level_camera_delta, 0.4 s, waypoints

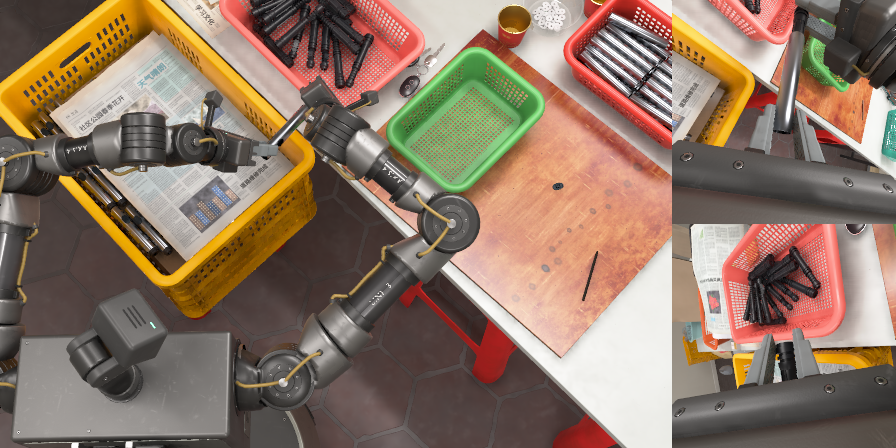R -88 1663 882, -8 67 74, 56 64 -53, 21. L -199 1635 748, 63 72 29, 75 -47 -47, 22. Camera 1867, -4 94 34, 100 4 0

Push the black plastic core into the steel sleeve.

R489498486500500500479 L510502515500500500478
